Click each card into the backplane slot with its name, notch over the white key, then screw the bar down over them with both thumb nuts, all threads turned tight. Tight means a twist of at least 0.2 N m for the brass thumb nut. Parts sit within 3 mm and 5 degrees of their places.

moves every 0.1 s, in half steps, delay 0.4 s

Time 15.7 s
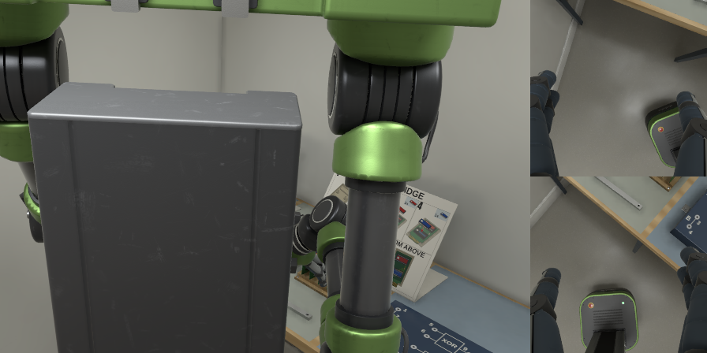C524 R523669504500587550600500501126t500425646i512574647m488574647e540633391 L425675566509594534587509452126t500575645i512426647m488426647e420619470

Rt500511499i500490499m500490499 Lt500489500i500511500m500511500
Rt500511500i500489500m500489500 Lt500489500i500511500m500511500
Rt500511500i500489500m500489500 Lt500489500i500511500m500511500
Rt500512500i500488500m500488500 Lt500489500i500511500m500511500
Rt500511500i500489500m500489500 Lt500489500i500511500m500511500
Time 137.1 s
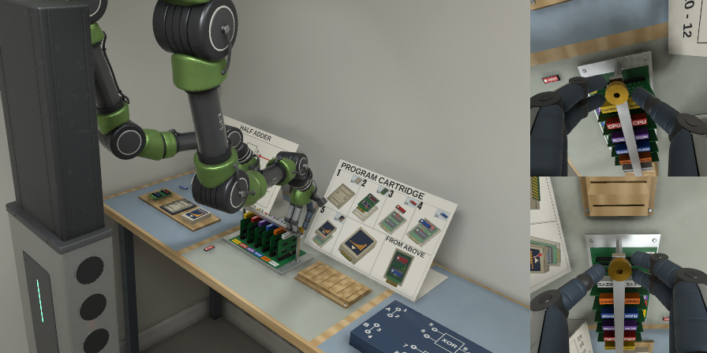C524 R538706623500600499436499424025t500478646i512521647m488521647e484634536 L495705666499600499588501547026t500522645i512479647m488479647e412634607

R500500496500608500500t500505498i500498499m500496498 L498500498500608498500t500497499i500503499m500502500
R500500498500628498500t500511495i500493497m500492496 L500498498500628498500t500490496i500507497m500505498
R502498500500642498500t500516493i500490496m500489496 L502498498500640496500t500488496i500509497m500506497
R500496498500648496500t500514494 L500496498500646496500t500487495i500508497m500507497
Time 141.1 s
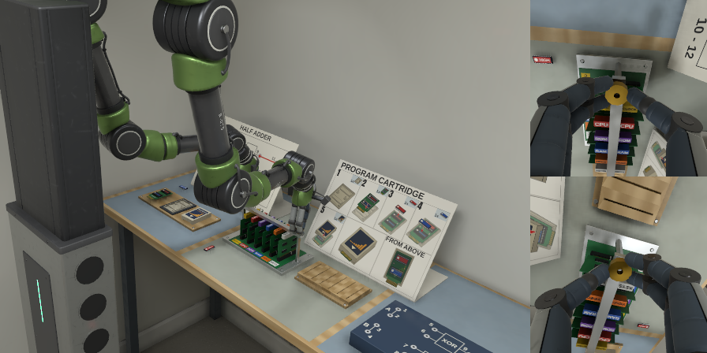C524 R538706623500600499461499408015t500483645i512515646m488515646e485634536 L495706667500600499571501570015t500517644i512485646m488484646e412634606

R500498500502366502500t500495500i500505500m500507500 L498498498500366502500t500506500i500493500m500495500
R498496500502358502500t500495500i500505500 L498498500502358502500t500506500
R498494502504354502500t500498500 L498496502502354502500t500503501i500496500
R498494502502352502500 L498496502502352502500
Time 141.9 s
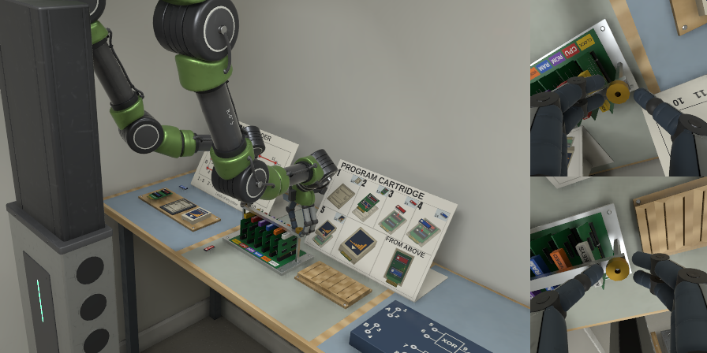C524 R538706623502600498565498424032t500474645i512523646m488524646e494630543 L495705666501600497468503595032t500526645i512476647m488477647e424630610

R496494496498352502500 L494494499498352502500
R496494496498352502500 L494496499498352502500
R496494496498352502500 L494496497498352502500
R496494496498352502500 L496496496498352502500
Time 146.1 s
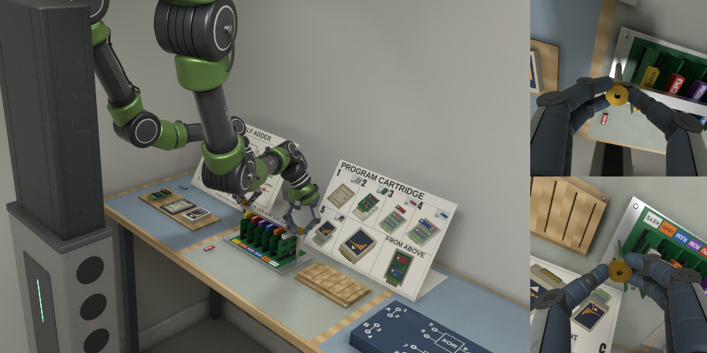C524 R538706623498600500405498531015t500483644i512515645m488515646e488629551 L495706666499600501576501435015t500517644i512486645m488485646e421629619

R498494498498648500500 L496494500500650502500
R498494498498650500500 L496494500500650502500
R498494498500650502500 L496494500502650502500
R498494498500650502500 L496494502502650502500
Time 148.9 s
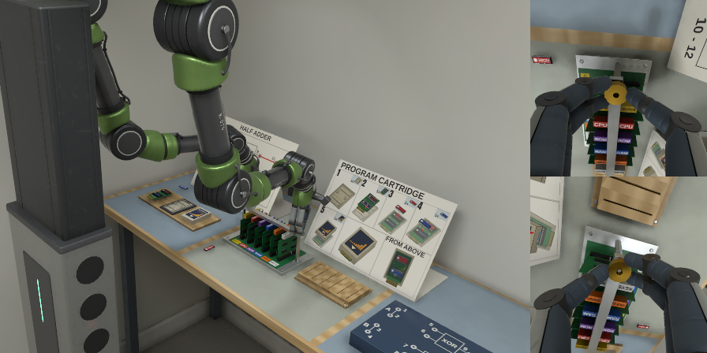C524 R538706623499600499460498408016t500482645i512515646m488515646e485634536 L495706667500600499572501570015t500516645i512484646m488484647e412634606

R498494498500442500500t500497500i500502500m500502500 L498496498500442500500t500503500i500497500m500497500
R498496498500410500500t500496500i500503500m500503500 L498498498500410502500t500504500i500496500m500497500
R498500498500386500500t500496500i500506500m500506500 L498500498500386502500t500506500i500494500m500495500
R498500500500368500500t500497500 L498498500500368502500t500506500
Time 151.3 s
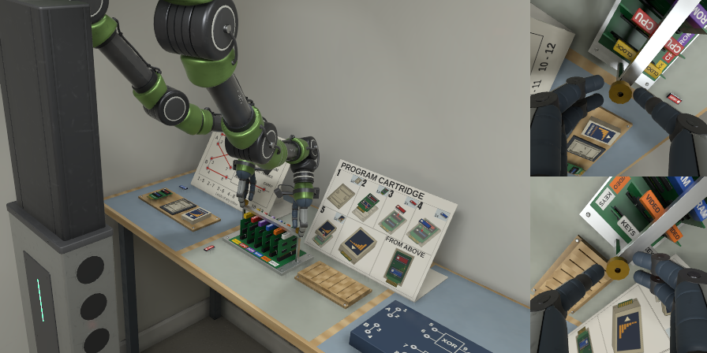C524 R538706623499600502479498598031t500475645i512524646m488524647e499617568 L495705666500600502483502402032t500525646i512476646m488476647e437617630

R500498496500352498500 L500498496498354498500
R500498496500354498500 L500498496500352498500
R502498498502354498500 L500498496500352500500
R502500498502362498500 L500498498500362498500
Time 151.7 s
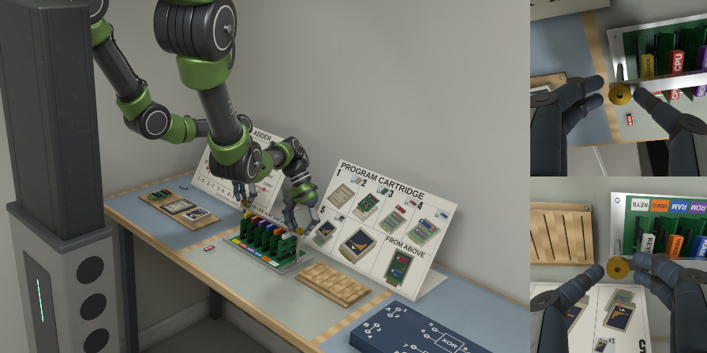C524 R538706623498600501414498552031t500475645i512524646m488524647e491626557 L495706667499600501560501420032t500525646i512476646m488476647e426626624

R502500500504376498500 L502498500502376498500
R502500500504400498500 L504498500502402496500
R502498500504426498500 L504498498502426498500
R502498500502454498500 L502498498502454498500
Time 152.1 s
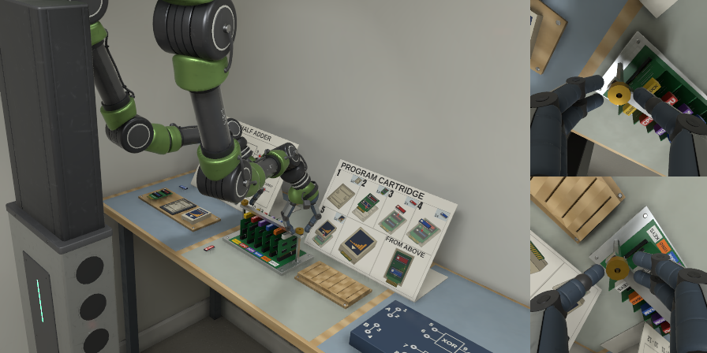C524 R538706623497600498404497473031t500475645i512524646m488524647e486632544 L495706666498600499599502489032t500525646i512476646m488476647e416632613

R500498500502476498500
hold
hold
hold
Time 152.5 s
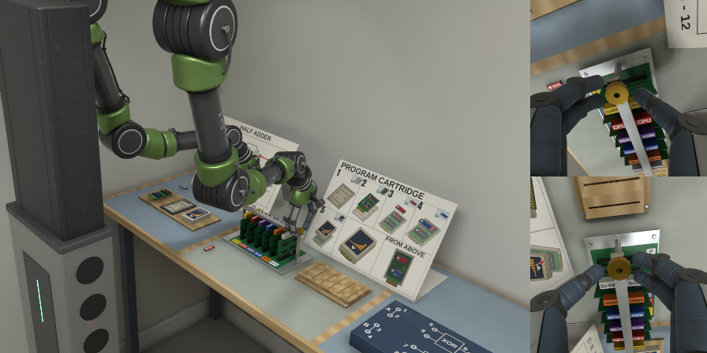C524 R538706623499600499431499428031t500475645i512524646m488524647e484634537 L495706667499600499591501541032t500525646i512476646m488476647e412634608

hold
R500500498500502500500t500502500i500498500m500498500 L500498498500502500500t500496500i500501501m500503500
R500500496500506500500t500510500i500490500m500489500 L500500498500506500500t500494500i500510501m500511500
R500498496500516500500t500502500i500498500m500498500 L500498498500514500500t500494500i500511501
R498498498500528500500t500507498i500494498m500494498 L498498498500528500500t500494500i500506500m500506500
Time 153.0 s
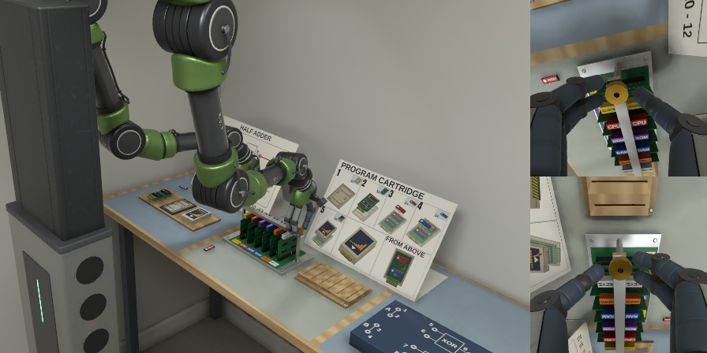C524 R538706623500600499436499423031t500475645i512524646m488524647e484634536 L495706667500600499588501547032t500525646i512476646m488476647e412634607

R498498498500554500500t500499500i500495500m500499500 L498498498500552500500t500498499i500502499m500502499
R500498498500580500500i500496500m500501500 L500498498500580500500t500493497i500506497m500506497
R500498498500608500500t500501500i500501501m500499500 L500498498500608500500t500488495i500509496m500509496
R500496498500628498500t500509497i500498499m500495498 L500496498500628498500m500509497
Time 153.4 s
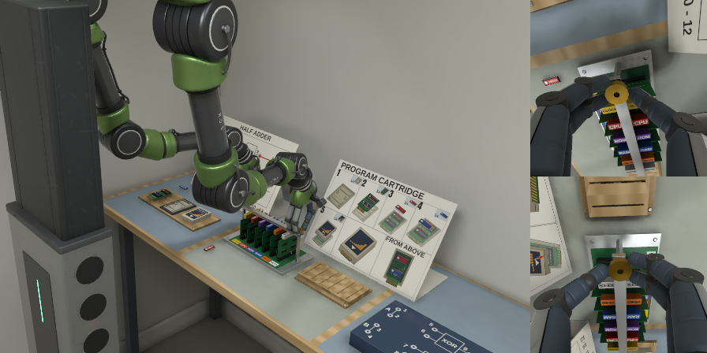C524 R538706623500600499432499426022t500480645i512519646m488519647e484634536 L495706666499600499590501543019t500519646i512483648m488483647e412634607

R500496500500642498500t500513495i500494497m500491497 L500496498500642496500t500487495i500509497m500509497
R500496498500648498500t500515494i500490496m500490496 L500496498500648496500t500485494i500510497m500511496
R500494498500648496500m500491497 L498494498498650496500t500484493i500511496m500512495
R500494498500648496500i500490496m500490497 L498494498498650498500
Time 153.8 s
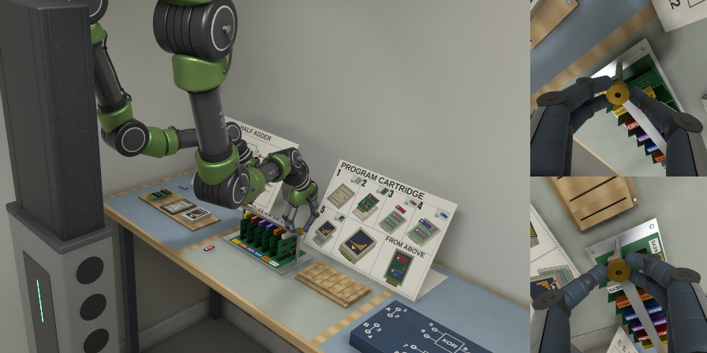C524 R538706623498600499407498462020t500480645i512516646m488518646e484633539 L495706666498600500600502500017t500518645i512485646m488484646e413633610

R498494498498648498500 L498494498498650498500m500512496
R498494498498650500500 L498494498498648498500
R498494498498650500500 L498494498498648500500
R498494498498650500500 L498494498500648500500
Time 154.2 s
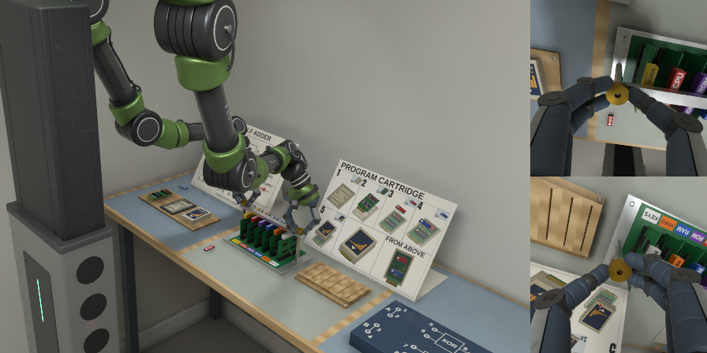C524 R538706623498600501409498541015t500483644i512515646m488515645e488629551 L495706666499600501569501428016t500518645i512486646m488484646e421629619

R498494498498650500500 L496494500500650502500
R498494498500648502500 L496494500500650502500
R498494498500650502500 L496494500500650502500
R498494498500650502500 L496494500500650502500
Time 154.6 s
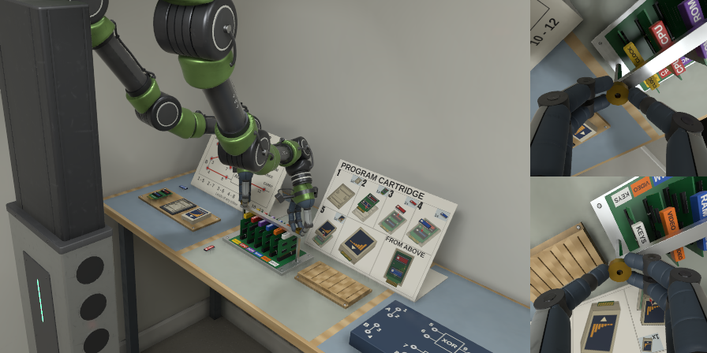C524 R538706623500600502467498595015t500483644i512515645m488515645e495621564 L495706666501600501495501400016t500518645i512486646m488484646e433621628

R498494498500650502500 L496494500502650502500
R498494500502650502500 L498494502504650502500
R498494500502650502500 L498494502504650502500
R500494500502650502500 L498494502504650502500
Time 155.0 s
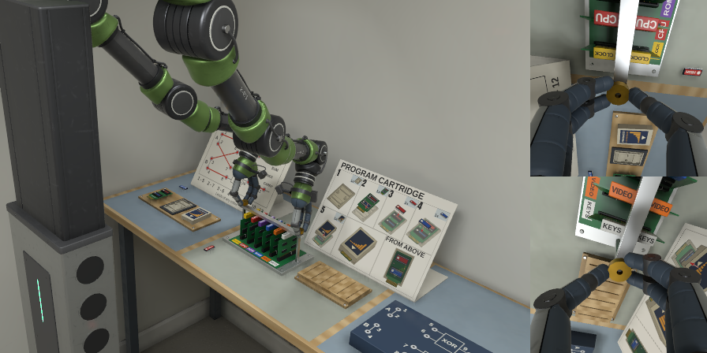C524 R538706623502600501546498589015t500483644i512515645m488515646e504613570 L495706666502600500424502435016t500518645i512486646m488485646e443613631

R500494500504650502500 L498494502504650500500
R500494500504652502500 L498494502504650500500
R500494500504652502500 L500494502504650500500t500487495i500508497m500510496
R500494500504652502500 L500494502504650500500t500485495i500509497m500512496
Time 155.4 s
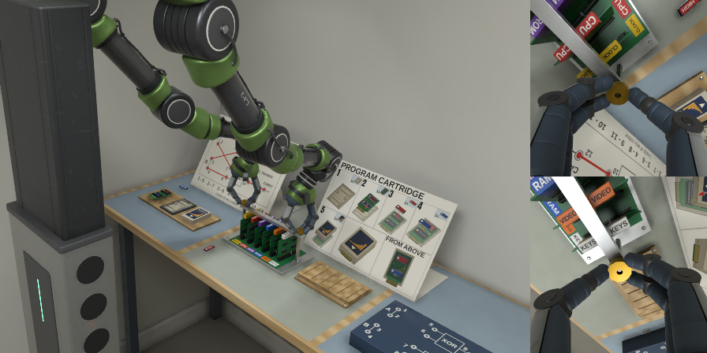C524 R538706623503600499596497527015t500483644i512515645m488515646e506617564 L495706666502600498401503512016t500518645i512486646m488485646e443617624

R500494500506650501500 L500494502504650500500t500489496i500506498m500508497
R500494498506650499500 L500494500504648498500
R500494498506648497500 L500494500504646498500m500509497
R500494498506644497500 L500494500504642498500
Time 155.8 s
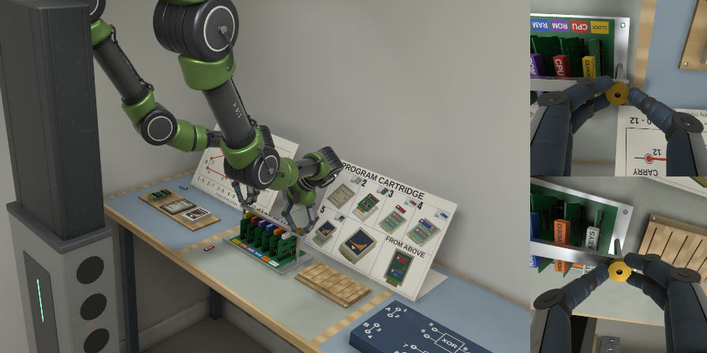C524 R538706623502600497585497448015t500482644i512514645m488515646e500626551 L495706666501600497441503581016t500518645i512485646m488484646e432626614

R500494500506630497500 L500494500506628495500t500488496i500509497m500510497
R500494500506610497500 L500494500506610495500t500489496i500507497
R500492500506576497500 L500494500504574496500
L500494500504542498500
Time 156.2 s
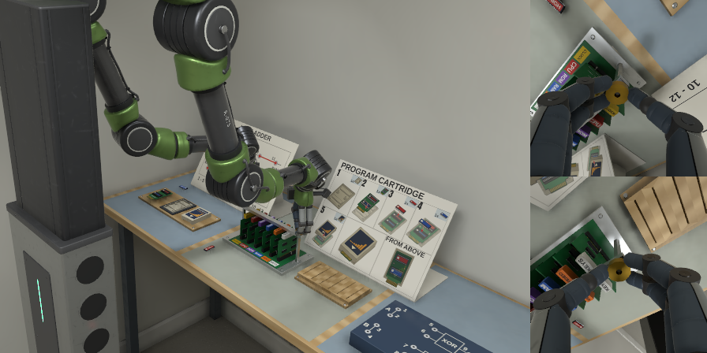C524 R538706623500600496520496402015t500482644i512514645m488514646e491632541 L495706666499600496519504598017t500518645i512485647m488484647e420632608

R500494500504518498500 Lm500510496
Ri500492497m500491496 L500494500t500488496i500509497m500511496
Lt500487495i500511496m500513495
Rt500512496i500493498m500492497 Lt500485494i500512496m500514495
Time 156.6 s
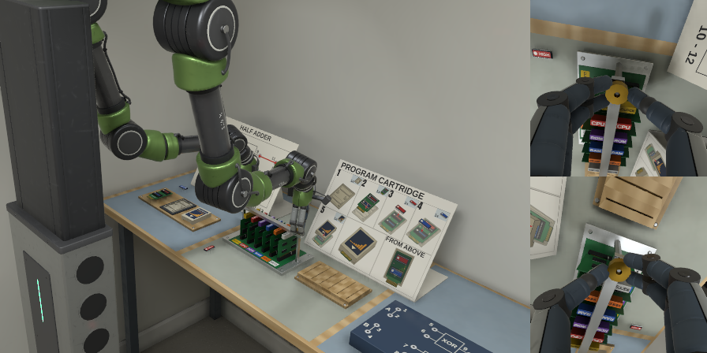C524 R538706623499600498464498407015t500482644i512514645m488514646e486634536 L495706666499600498568502573017t500518645i512484646m488483647e413634606

Rt500507498i500496499m500495498 Lt500488496i500509497m500511496
R498494500500498500500t500503499i500498499m500498499 L500494498500496500500t500496499i500503499m500504499
R498494498500492500500t500499500i500500499m500501500 L500494498500490500500t500501500i500499500m500499500
R498494498500470500500t500498500i500501500m500501500 L498494498500468500500t500502500i500498500m500498500
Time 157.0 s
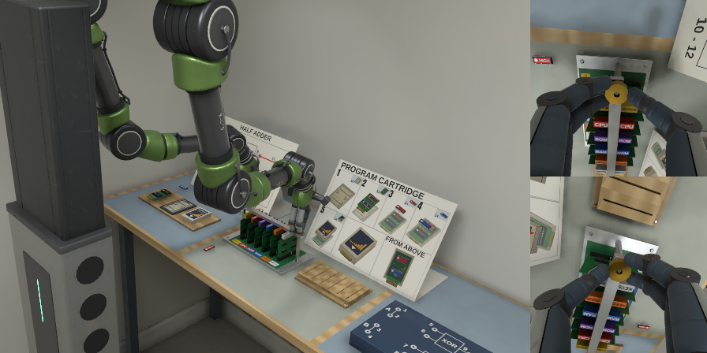C524 R538706623500600499460499408015t500482644i512514645m488515646e485634536 L495706667500600499572501570016t500517645i512484646m488483647e412634606

R498494498500442500500t500497500i500502500m500502500 L498496498500442500500t500503500i500497500m500498500
R498496498500410500500t500496500i500503500m500504500 L496498498500410500500t500504500i500496500m500497500
R498498498500386500500 L498500498500386502500t500505500i500494500m500495499
R498498500502368502500t500499500i500504500m500504500 L498498500500368502500t500504500
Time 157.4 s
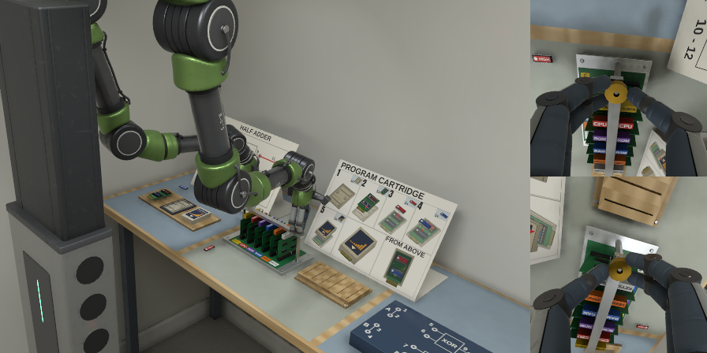C524 R538706623500600499462499407018t500481645i512516646m488516646e485634536 L495706667500600499570501572019t500518645i512483647m488481648e413634606

R498496502502358502500 L500496502502358500500
R498496502502354502500t500499500i500503500m500502500 L500496502502354500500m500499500
R498496500502352502500i500503500m500502500 L498496502502352502500t500501500
R498496500502352502500 L498496500502352502500
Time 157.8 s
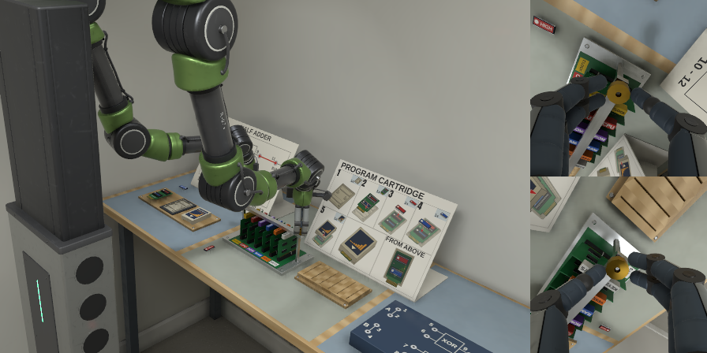C524 R538706623501600497510497401026t500477645i512519646m488520646e488633537 L495706666500600497528503596028t500523645i512478647m488477647e416633607

R498494498500352504500t500499501 L496496498500352504500
R496494498500352504500m500501501 L496496498500352504500
R496494498498352502500 L496494498500352504500
R496496498498352502500 L494494499498354502500
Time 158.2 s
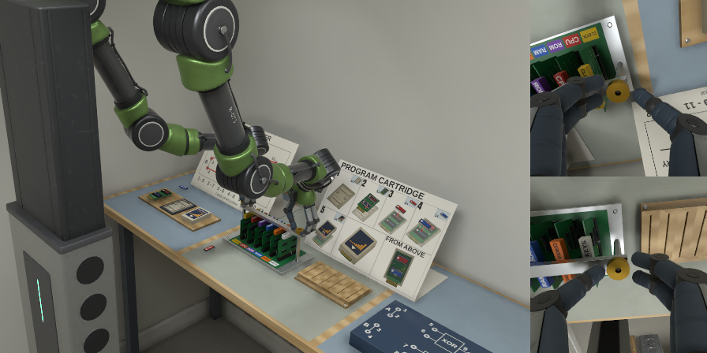C524 R538706623502600499578497438029t500476645i512523646m488523646e496629546 L495706666502600498450503587032t500525645i512476647m488476647e427629611

R496496496498352502500 L494494499498354502500
R494494497498352502500 L494496497498354502500
R493494495498352502500 L496496496498352502500
R495494494498354500500 L494496497498352502500
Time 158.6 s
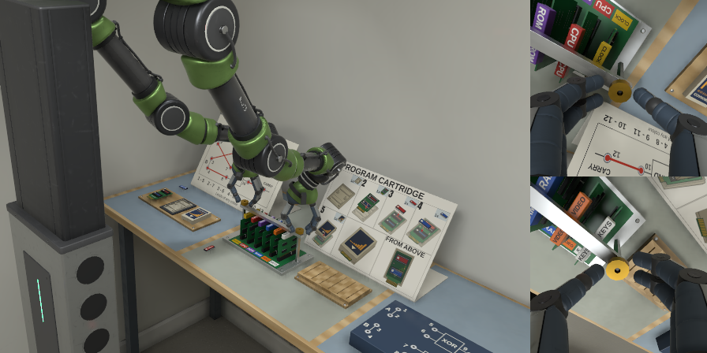C524 R538706623502600500599498515031t500475646i512524646m488524647e505621558 L495706666502600499403502523032t500525645i512476647m488476647e440620620

R498496496498354500500 L496496496498352502500
R498496496498352500500 L496496496498352502500
R498498496498352500500 L498496496498352500500
R500498496498352498500 L498496496498352500500
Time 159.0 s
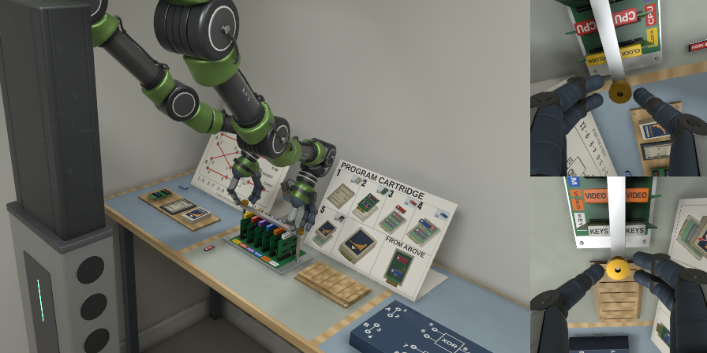C524 R538706623501600502557498582031t500475646i512524646m488524647e506614569 L495706666502600501416502446032t500525645i512476647m488476647e445613629

R500498496498352498500 L497496494496352498500
R500498496498352498500 L499498494496352498500
R500498496498352498500 L500498496498352498500
R500498496500352498500 L500498496498352500500
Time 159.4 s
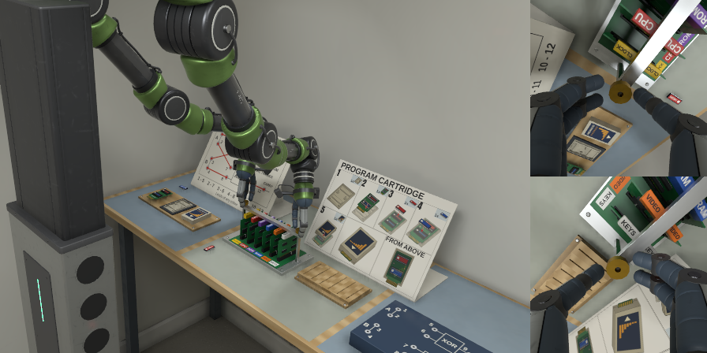C524 R538706623499600502479498598031t500475646i512524646m488524647e499617568 L495706667500600502482502402032t500525645i512476647m488476647e438617630

R500498496500352498500 L500498496498352500500
R500498496500352498500 L500498496500352498500
R500498496502354498500 L500498498500354498500
R502498498502364498500 L500498498502364498500
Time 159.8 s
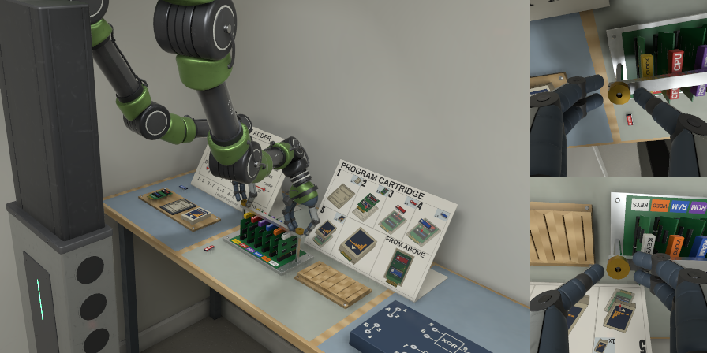C524 R538706623498600501415498552031t500475646i512524646m488524647e491626557 L495706666499600501560501420032t500525645i512476647m488476647e426626623

R502498500504376498500 L502498500502376498500
R502498502504400498500 L504498498502400496500
R502500500504426498500 L504500500502426496500
R502498500502454498500 L502498500502454498500
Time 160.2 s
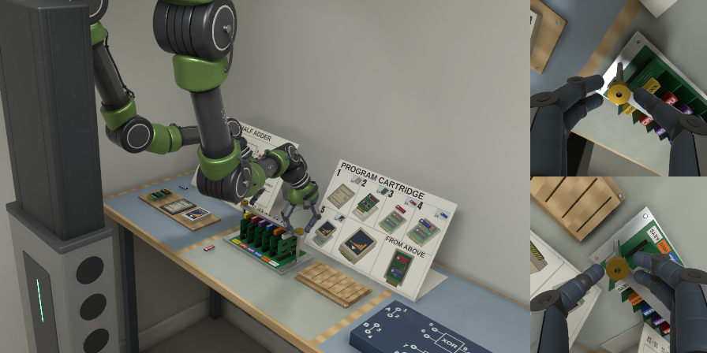C524 R538706623497600498404497473031t500475646i512524646m488524647e485632544 L495706666498600499599502489032t500525645i512476647m488476647e416632613

R502500498502476498500
L498498498500490500500
hold
R498498498
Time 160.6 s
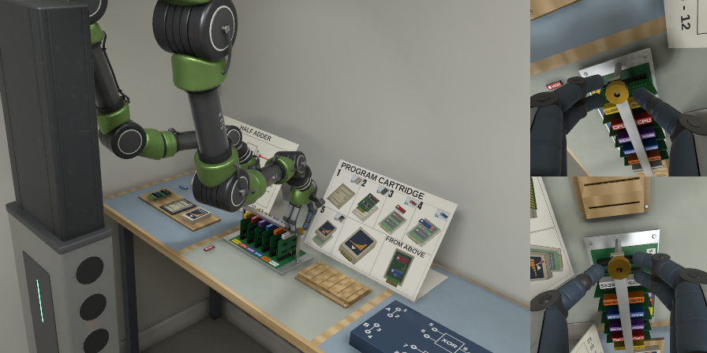C524 R538706623499600499431499428031t500475646i512524646m488524647e484634537 L495706667500600499591501541032t500525645i512476647m488476647e412634608

hold
Rt500503500i500499501m500497500 L500500498t500498500i500503500m500503500
R498498498500502500500t500506500i500490501m500489500 L500500498500502500500t500489500i500511500m500511500
R498498498500504500500t500506500m500494500 L500500496500504500500t500497499i500503499m500503499
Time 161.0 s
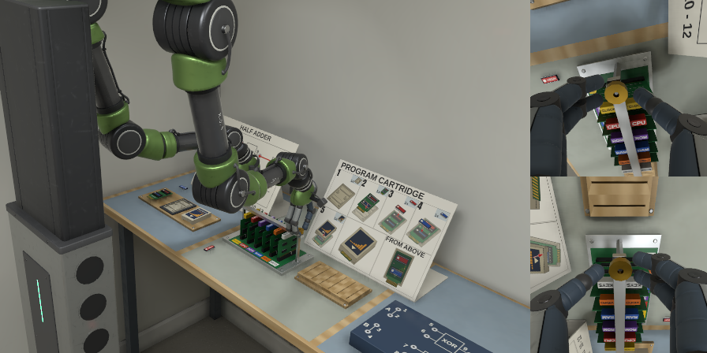C524 R538706623500600499436499423031t500475646i512524646m488524647e484634536 L495706667500600499588501547032t500525645i512476647m488476647e412634607

R498498498500514500500t500506500i500494500m500494500 L498500496500514500500t500499500i500502500m500502500
R498498500500524500500t500501499i500498499m500498499 L498498498500524500500t500497500i500502499m500501500
R498498498500548500500t500506498i500495498m500494498 L498498498500548500500t500493498i500507498m500506498
R498498498500574500500t500512495i500490496m500489496 L500498498500574500500t500487496i500511497m500510497
R500498498500604500500t500517493i500487495m500486495 L498498496500604500500t500485494i500513496m500512496
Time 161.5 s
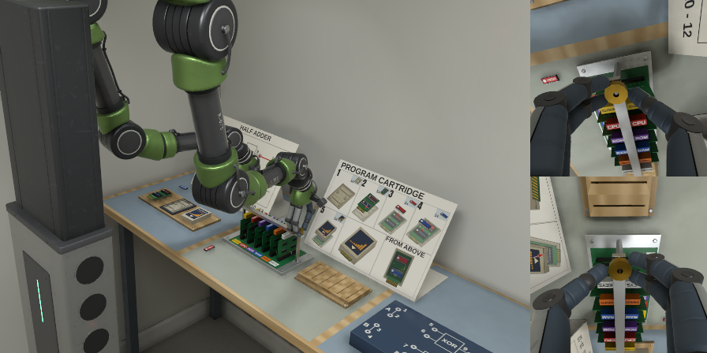C524 R538706623500600499436499424020t500480646i512517647m488518647e484634536 L495706667500600499588501547020t500519645i512482647m488482647e412634607

R500496498500628500500i500489496 L500496496500628498500i500510497
R500496498500642498500 L500496496500642496500t500485494
R500494498500650496500 L500496496500650496500
R500494498500652496500 L498496498498652496500
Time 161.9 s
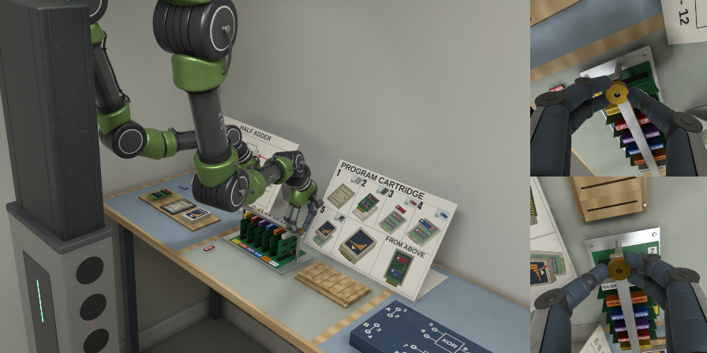C524 R538706623499600499416499445016t500482645i512514646m488516647e484634539 L495706666498600499598502520015t500517645i512485646m488484646e413633610

R500494498500652496500 L498496498498652498500
R500494498498652498500 L498496498498652498500
R500494498498652500500 L498496498498652498500
R498494498498654500500 L498494498498652500500
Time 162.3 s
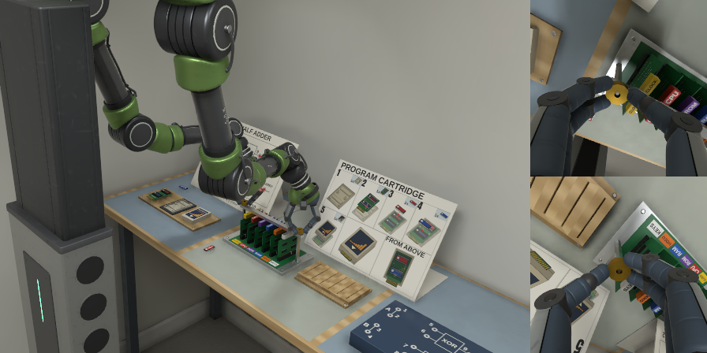C524 R538706623498600500400498508015t500482645i512514646m488515647e486631547 L495706666498600501589502455015t500517645i512486646m488485646e418631616

R498494496498652500500 L496494498498652500500
R498494498498652500500 L496494500500652502500
R498494498498652502500 L496494500500654502500
R498494498500654502500 L496494500500654502500
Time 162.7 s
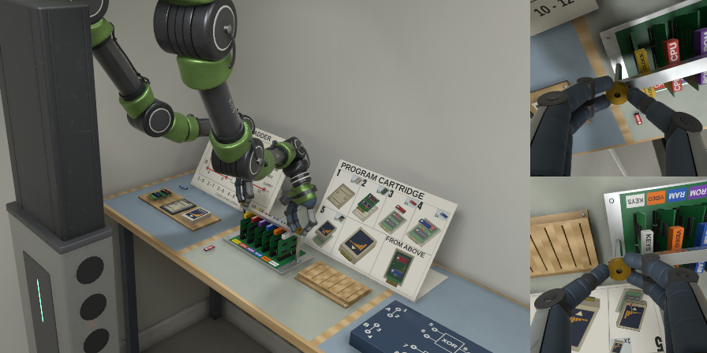C524 R538706623499600502439498579015t500482645i512514646m488515647e493623561 L495706666501600501527501404015t500517645i512486646m488485646e429623626

R498494498500654502500 L498494500500654502500
R498494498500654502500 L498494500502654502500
R498494498500654502500 L498494502502654500500
R498494500502654502500 L498494502504654500500
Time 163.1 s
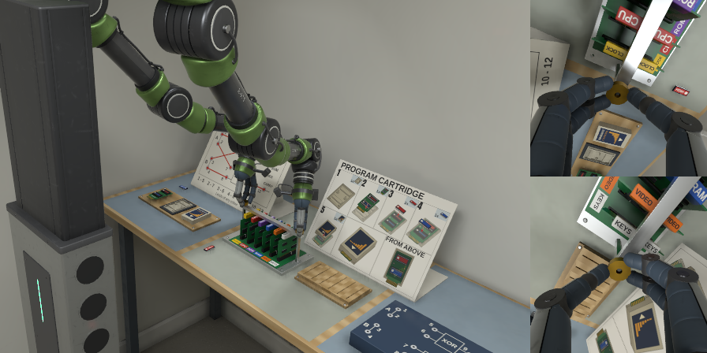C524 R538706623501600501518499598015t500482645i512514646m488515646e502614570 L495706666502600500447501415015t500517645i512486646m488485646e441614631

R498494500502654502500 L498494502504654500500
R498494500504654502500 L500494500506654499500
R498494500504654502500 L500496500506656499500i500511495m500508497
R498494500504654502500 L500494498506656499500
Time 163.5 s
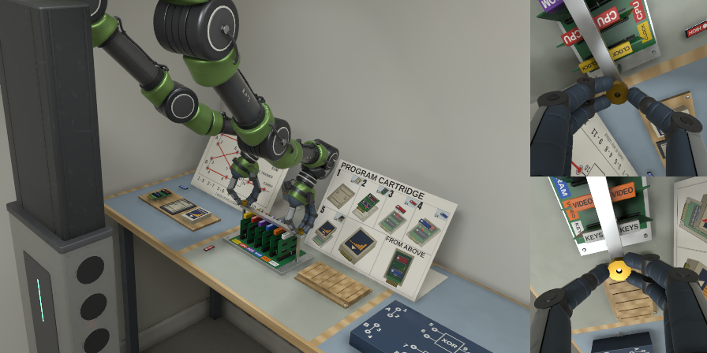C524 R538706623502600500585498552015t500482645i512514646m488515646e506615566 L494706666502600498401502483015t500517645i512486646m488485646e444615626

R498494498504654500500 L498496496504654500500i500514495m500505498
R498494498504640500500 L495494494506640499500i500516494m500502499
R498494498506620499500i500493497m500486494 L496494496506620499500
R496496496506584499500 L496496496506584499500
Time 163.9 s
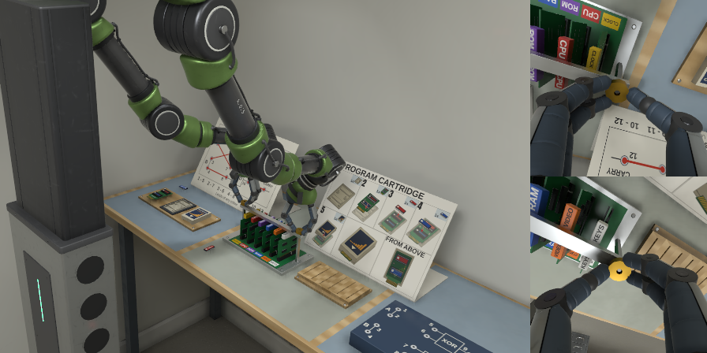C524 R538706623502600498596497472014t500483645i512513646m488515647e502624554 L495706667502600497421504561015t500517645i512483647m488487645e435624616

Ri500497498m500483493 L494496497504548500500
Ri500499500m500482493 Li500517493m500499500
R491494495502510500500
hold
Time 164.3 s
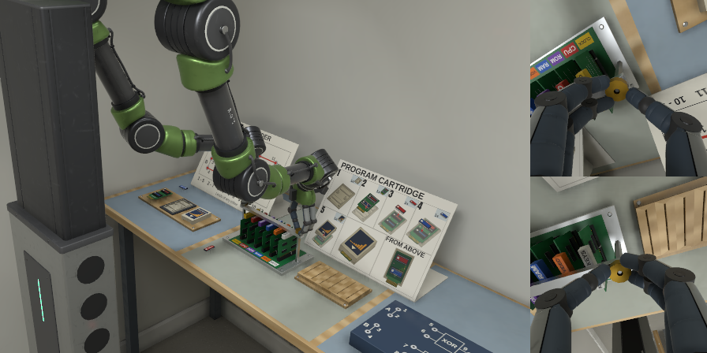C524 R539706624501600497549497413013t500483644i512509645m488517647e494631543 L496706667500600497487503599013t500516644i512482647m488490645e423631609

L490496499i500518493m500497501
R489496495
Rt500512496i500501500m500484494 Lt500489495i500516494
R492496497500500500500t500505498m500493498 L492496499502500500500t500495498i500507498m500499500
